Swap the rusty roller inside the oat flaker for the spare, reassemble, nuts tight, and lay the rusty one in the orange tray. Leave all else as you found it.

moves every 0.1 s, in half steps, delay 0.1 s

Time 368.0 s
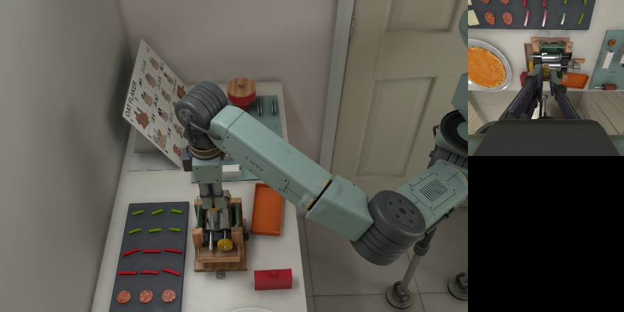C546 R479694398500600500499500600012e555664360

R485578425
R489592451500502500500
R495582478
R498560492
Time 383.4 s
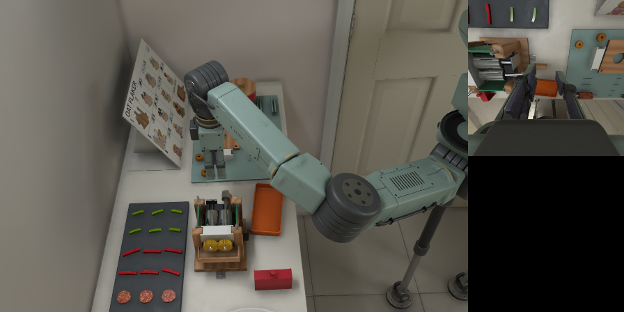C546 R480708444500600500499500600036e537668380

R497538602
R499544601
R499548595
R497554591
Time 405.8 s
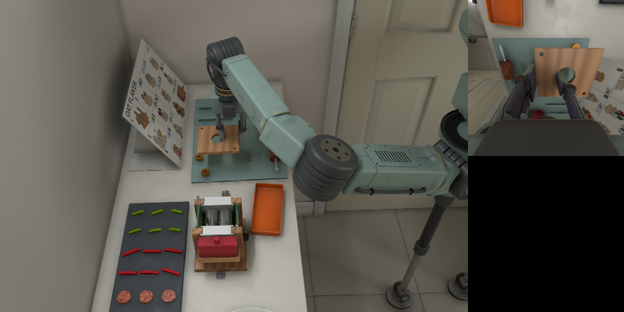C546 R488712466500600500400500499035e536660388

R503460392
R503464392
R502466392
R502468392500502500500
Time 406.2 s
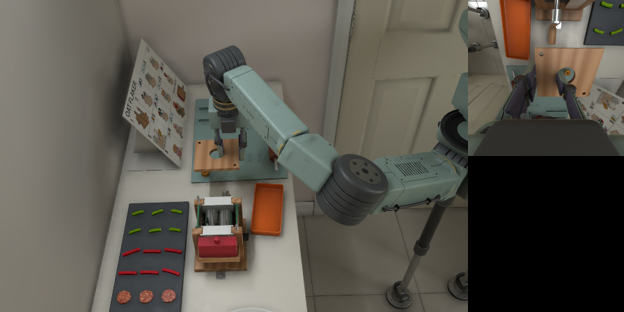C546 R489704444500600500400500499035e546658373

R501470391
R502476388
R503480390
R503492398
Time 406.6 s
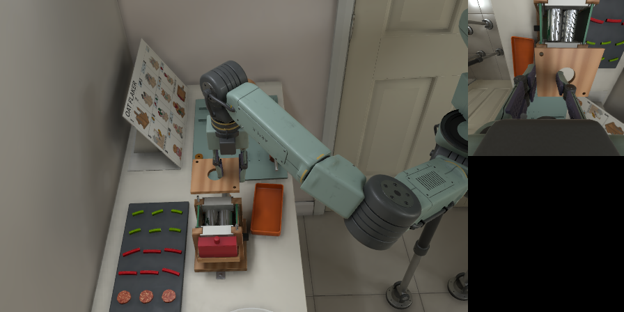C546 R489698421500600501400500499035e556659362

R502504415
R500520448
R500530479
R499524496
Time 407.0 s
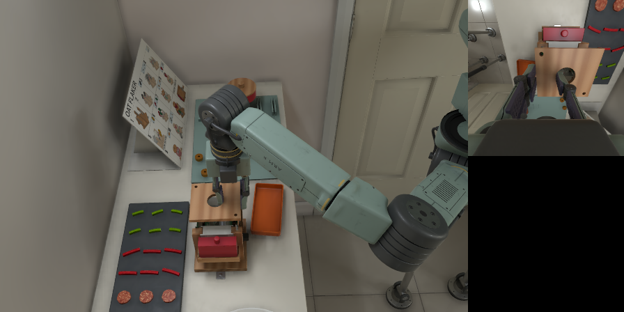C546 R489700407500600501400500499035e561662356

hold
hold
hold
R503502501
R503508503
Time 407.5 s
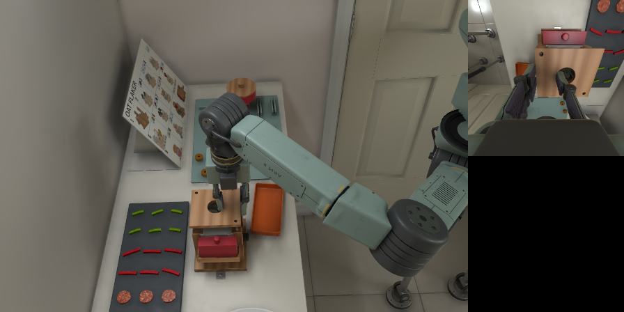C546 R489702407500600500400500499035e561662355

R503524503
R501536502
R500532500
R500518500500502500500
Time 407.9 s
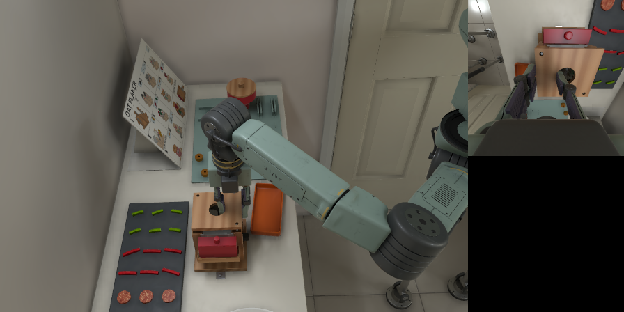C546 R490707407500600500400500499035e561665354

hold
hold
hold
R500502500500500500513
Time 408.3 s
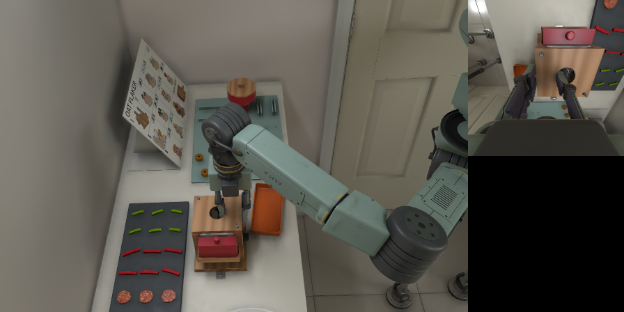C546 R490708407500600500400500500035e561665354

hold
hold
R500500500
hold
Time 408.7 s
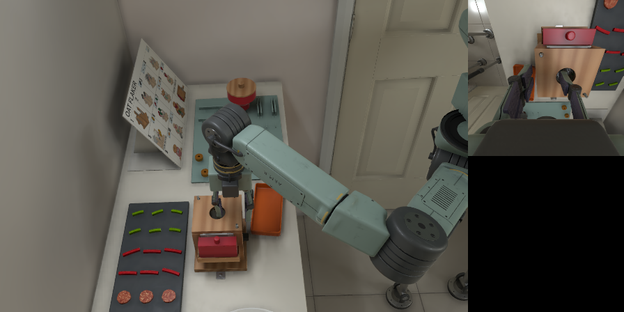C546 R490708407500600500400500500049e561665354

hold
R500494500
R500482500
R495470512500488500500
R487464533500466500500
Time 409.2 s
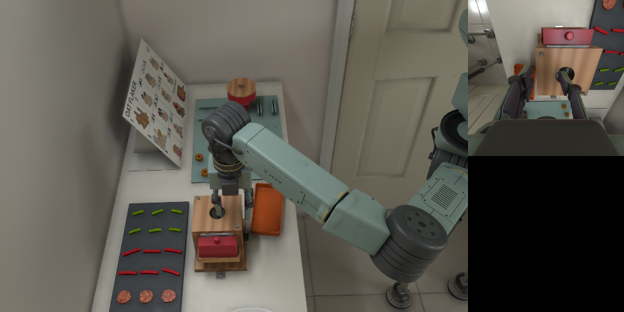C546 R490705408500600500400500497049e561663355

R478472562500444500488
R466492586500426500500
R461510603500416500500e440488569
R459522608500414500500e433504574
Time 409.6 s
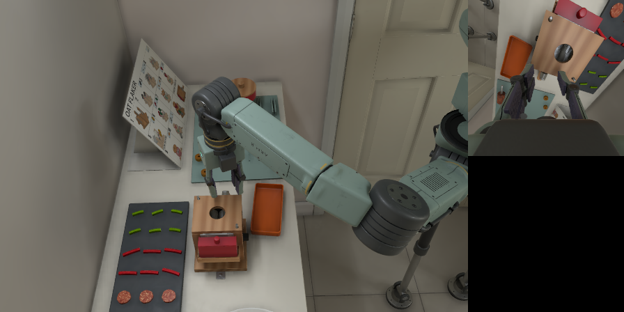C546 R483703423500600500413500451036e552658367

R459532608500412500500e439506574
R460538605500412500500e444506576
R462546600501412502500e443528571
R464556598501412502500e446536569
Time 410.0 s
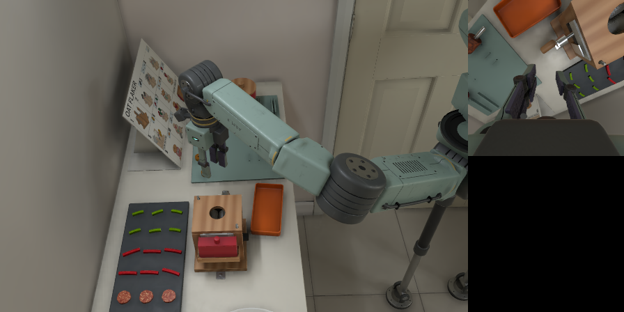C546 R475710445501600500457500410037e539660383

R467570588501412502500e456532566
R470578577501414502500
R478580557501426502500
R487574531501446502500
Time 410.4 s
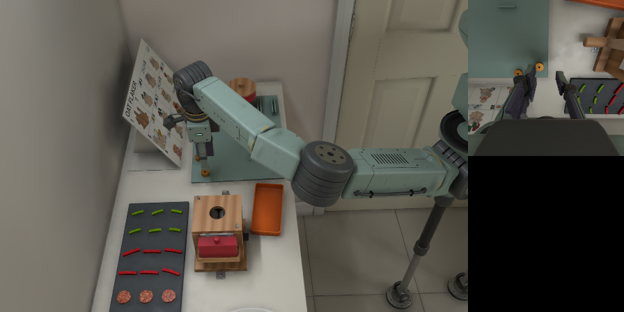C546 R469725461501600500515499401037e531667396

R495550510501470502500
R500522500
R500506500
hold
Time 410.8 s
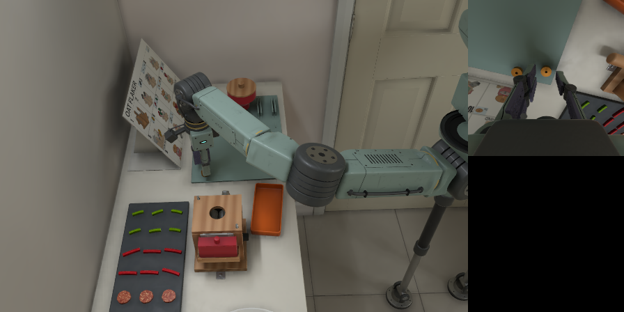C546 R469731462500600500528500404037e530669396

hold
R500520500
R500536500
R500536500
R500518500500498500500
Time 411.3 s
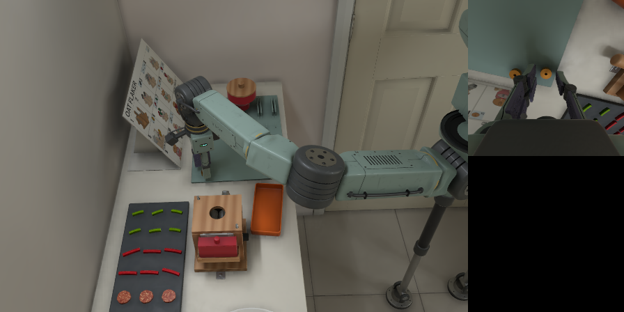C546 R469736463500600500528500404037e529672396

R502506499
hold
R499502498
R499500498500500500464
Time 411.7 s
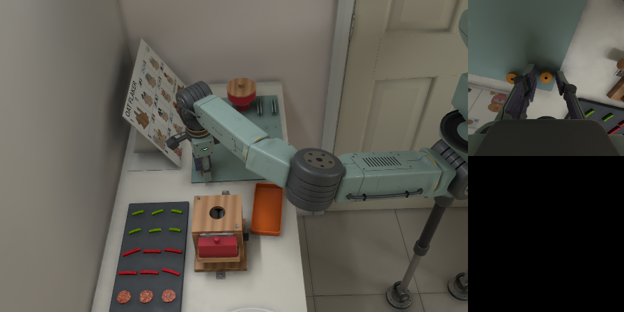C546 R469737462500600500529500404037e529672395

hold
R500500500
hold
hold
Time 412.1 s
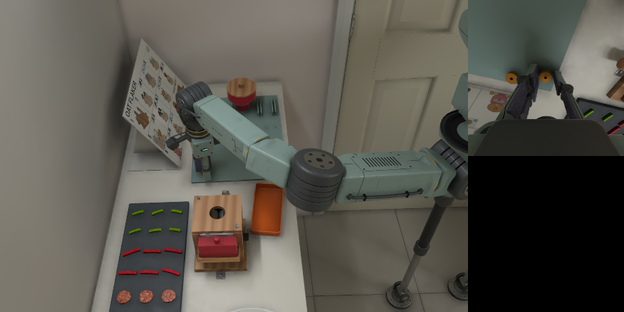C546 R469738462500600500529500404022e529672395

hold
hold
hold
hold
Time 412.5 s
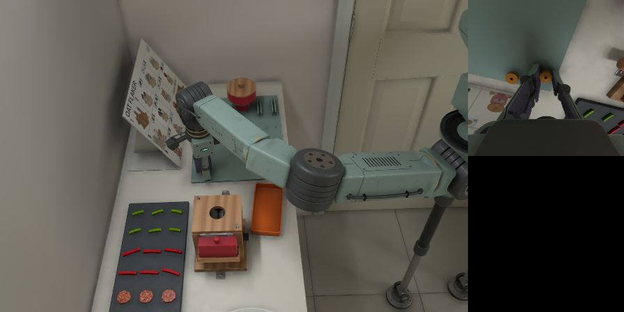C546 R469738462500600500529500404021e529672395

hold
hold
hold
R500486500
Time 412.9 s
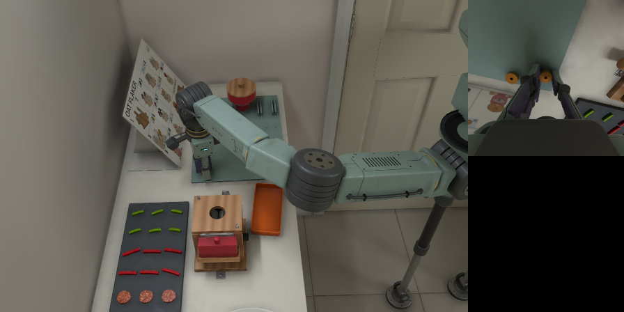C546 R469738462500600500529500404020e529672395

R501470497500496500500
R507440481500474500500
R513420460500448500500
R522412436502430499500e532466448
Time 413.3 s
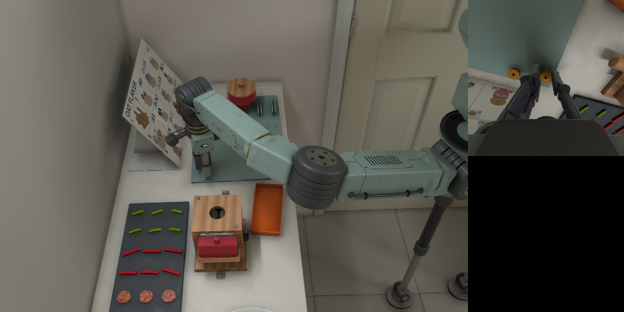C546 R470729460500600500540500408020e532666393

R529420419500424500500e538476433
R531430406499422498500e542488426
R534436403499424498500e547480430
R534444401501424497500e554476432
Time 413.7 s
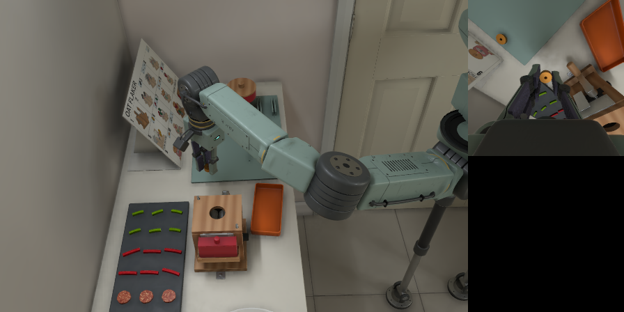C546 R475713443499600500581501441020e541662378

R535446399499424498500e556486432
R536450394499422498500e559488435
R537454392499422498500
R537460392499424498500
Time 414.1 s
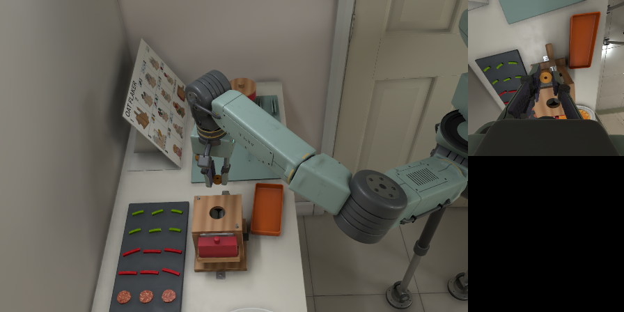C546 R483703422499600500600501492020e554657365

R538466394499424498500
R534484401499430498500
R528500416500442500500
R518520446500460500500
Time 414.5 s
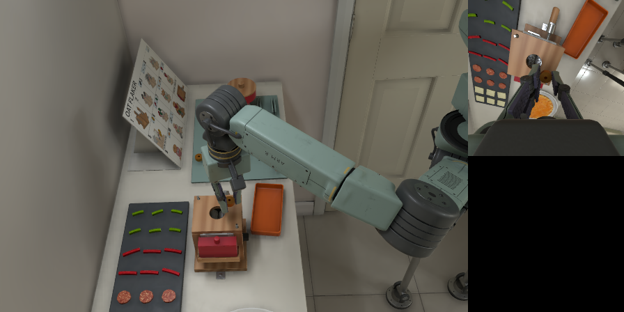C546 R490697402500600500591500542020e568652356

R509532476500480500500
R501526496499492498500
hold
R500500500
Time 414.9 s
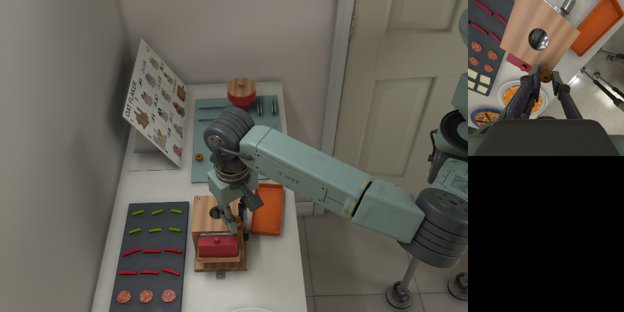C546 R491702396500600500584500555020e570653354

hold
hold
hold
R501500502
R501502504
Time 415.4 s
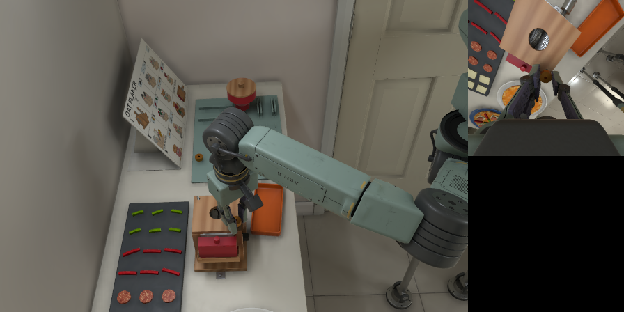C546 R492702396500600500584500554020e570653354

R501510504
R501516502
R500516500
R500510500
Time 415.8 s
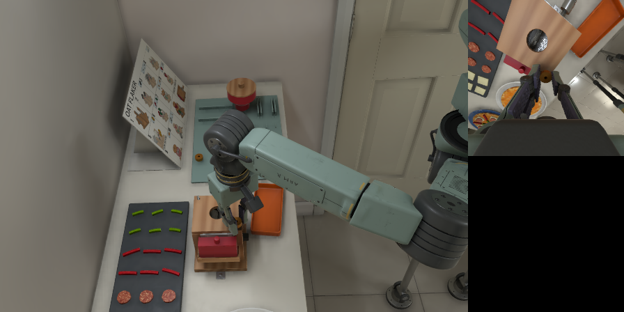C546 R492705397500600500584500554020e570654354

R500506500
hold
hold
R500502500501550502500e494524489
R500502500501600502500
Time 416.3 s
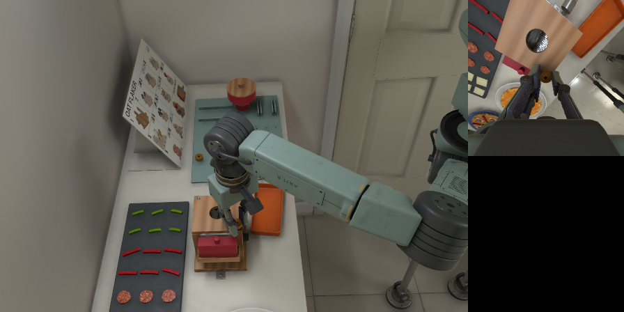C546 R492705397500600500589500545020e570656353

R500502500498628501500
R500502500498628501500
R500502500501628502500
R500502500500628500500
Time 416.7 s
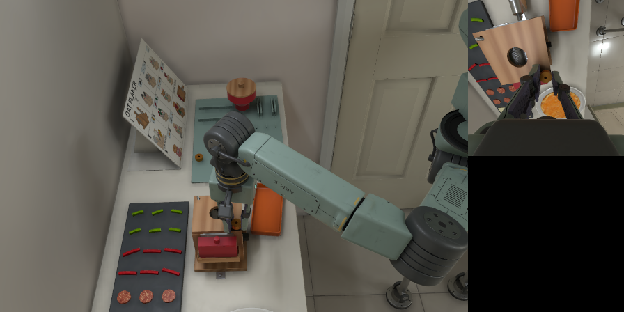C546 R492705397500600500591500459020e567663351

R500502500500626500500
R500502500500628500500e494520495
R500502500500628500500e497508499
R500502500500628500500
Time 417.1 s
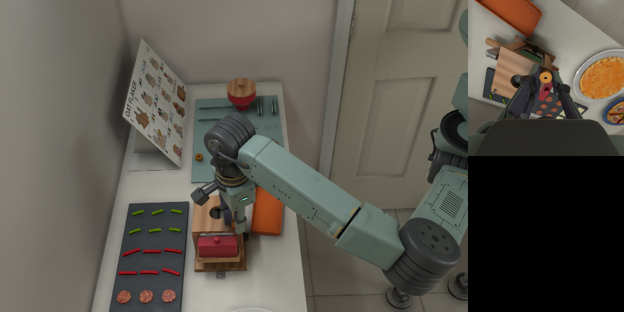C546 R492705397500600500525500403020e565667350

R501502502500628500500e500500500
R501502502500626500500
R502502499500628500500e504490501
R502502499500628500500
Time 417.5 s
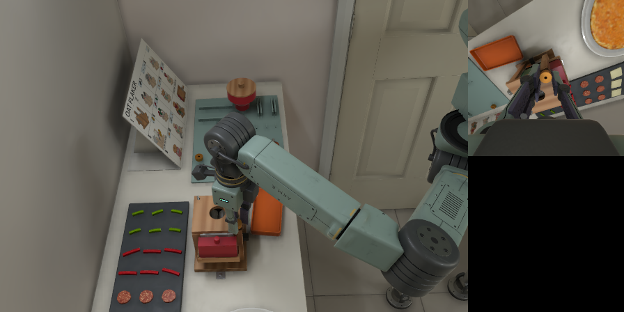C546 R491705397500600500440500420020e565668350

R502500499500630500500e500498500
R503500501500626500500e501494502
R503500501500624500500
R502500499498626501500e501494502
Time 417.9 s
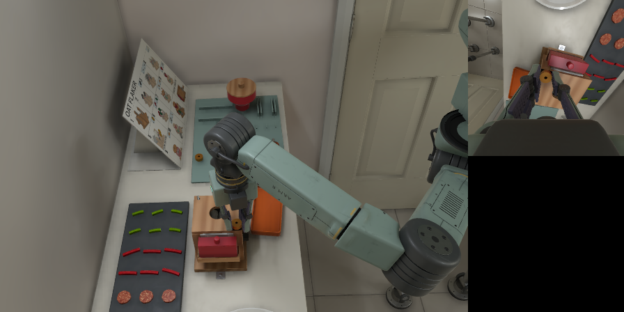C546 R491705397500600500400500497020e565668350

R502500499498628501500
R502500499500612500516e500500500
R502500499500528500500
R502500499500436500500e512470505
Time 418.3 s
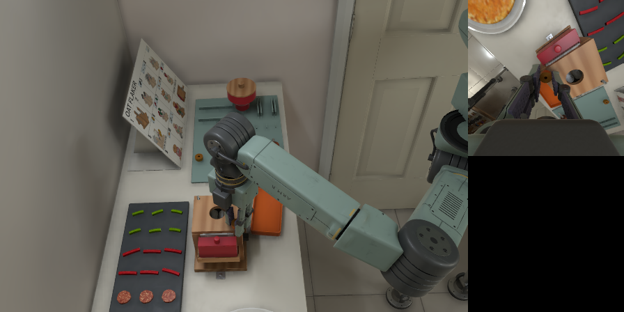C546 R492705397500600500418500558025e565667350

R500500500500384500500
R500500500500374500500
R500500500500374500500
R500498500500374500500e506484505
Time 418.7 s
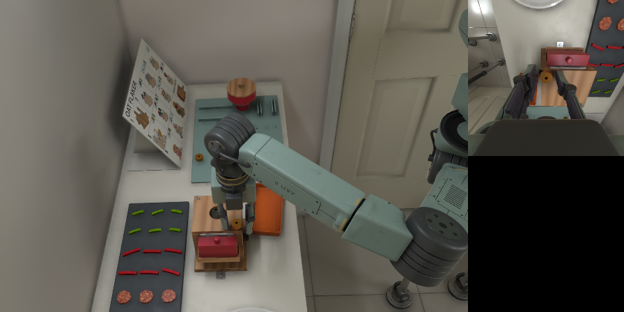C546 R492705397500600500403500477037e568660352

R499500498500374500500
R500502500500372500500e499504498
R500500500500376500500
R501500502500372500500e497510497
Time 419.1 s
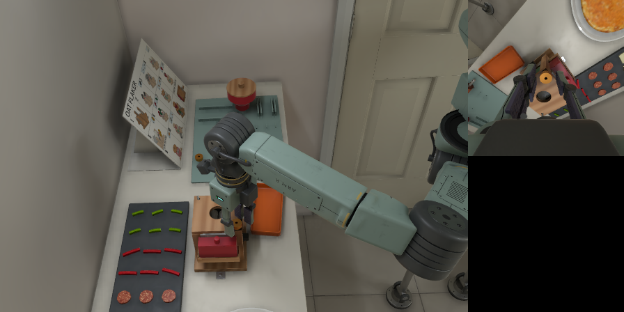C546 R492705397500600500457500410037e569659352

R500498500500372500500
R500500500500372500500e501504497
R499500498500372500500e504498499
R500500500500372500500e499506498
